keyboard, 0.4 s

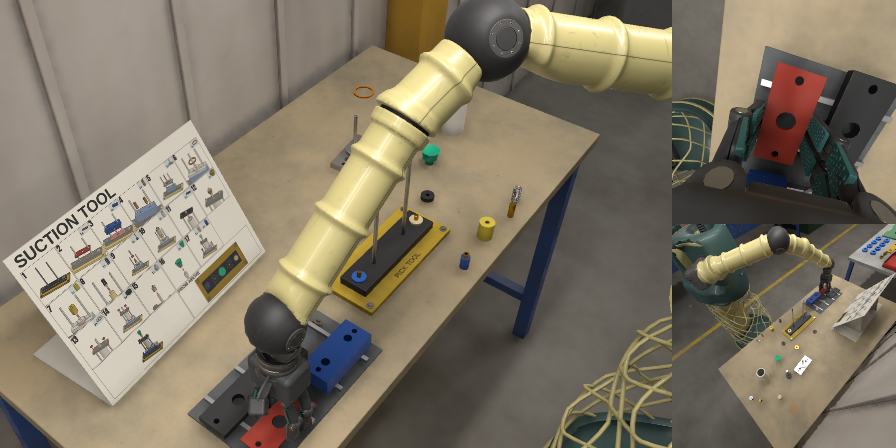R -79 1028 632, -1 100 0, -79 -1 61, 55. Base. Camera 1058, 0 69 72, 100 -1 0

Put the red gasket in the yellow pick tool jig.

> d3 r43 w6 x10
